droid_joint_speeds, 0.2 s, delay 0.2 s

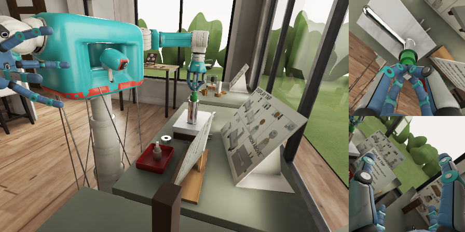R joints -11 37 36 135 -76 60 -121, 355 -340 381, 70 71 -7, 71 -70 -4, 126, tips 0 -73 123, 72 0 123, 0 72 123, -72 0 123. L joints 75 64 -68 116 -87 89 85, 400 236 251, -3 1 -100, 96 29 -2, 4, tips 0 8 123, 7 0 123, 0 -9 124, -11 0 123. Torso joints 507. Base. Camera 754 -510 439, -49 79 -38, 84 54 4

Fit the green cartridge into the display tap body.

[0.00, 0.00, 0.00, 0.00, 0.00, 0.00, 0.00, 0.00, 0.000, 0.000, 0.000, 0.000, 0.000, 0.000, 0.000, 0.000, 0.000, 0.000, 0.000, 0.000, -0.04, -0.01, -0.03, 0.01, -0.05, -0.04, 0.01, 1.00, 0.000, 0.000, 0.000, 0.000, 0.000, 0.000, 0.000, 0.000, 0.000, 0.000, 0.000, 0.000, 0.000, 0.000, 0.000, 0.00]
